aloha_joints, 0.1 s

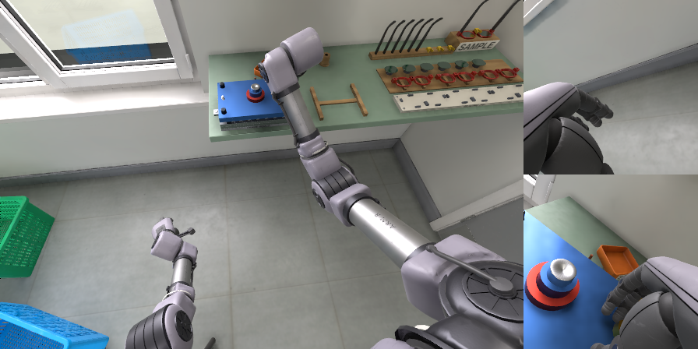R joints 43 18 89 -1 -99 22, 618 -439 899, 0 0 -100, 86 -52 0, 32, tips 16 24 124, 23 71 125, 5 71 125, -11 40 66, -27 37 59. L joints 40 -14 4 -62 -16 62, 616 80 479, 0 0 -100, -100 0 0, 96, tips 15 12 123, 26 -105 124, 5 -106 125, -16 -106 122, -40 -102 103. Torso joints 288. Base. Camera 211 -41 1384, 38 -31 -87, -62 -78 0
[0.704, -0.244, 0.073, -1.077, -0.276, 1.076, 1.00, 0.015, 0.012, 0.123, 0.026, -0.105, 0.124, 0.005, -0.106, 0.125, -0.016, -0.106, 0.122, -0.040, -0.102, 0.103, 0.755, 0.308, 1.555, -0.014, -1.724, 0.392, 0.34, 0.016, 0.024, 0.124, 0.023, 0.071, 0.125, 0.005, 0.071, 0.125, -0.011, 0.040, 0.066, -0.027, 0.037, 0.059, 0.288, 0.000, 0.000, 0.000]

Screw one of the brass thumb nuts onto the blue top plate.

[0.693, -0.247, 0.097, -1.047, -0.285, 1.041, 1.00, 0.015, 0.012, 0.123, 0.026, -0.105, 0.124, 0.005, -0.106, 0.125, -0.016, -0.106, 0.122, -0.040, -0.102, 0.103, 0.762, 0.372, 1.516, 0.049, -1.698, 0.387, 0.34, 0.016, 0.023, 0.124, 0.023, 0.071, 0.125, 0.005, 0.070, 0.125, -0.011, 0.040, 0.065, -0.027, 0.038, 0.059, 0.288, 0.000, 0.000, 0.000]
